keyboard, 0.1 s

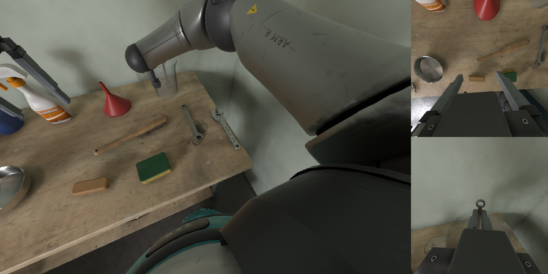R -185 281 589, -4 40 92, 100 0 4, 8. L -349 199 216, 0 100 0, 92 0 39, 80. Camera 434, 0 83 55, 100 0 0

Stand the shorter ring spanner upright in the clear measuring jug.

R> f3 x8
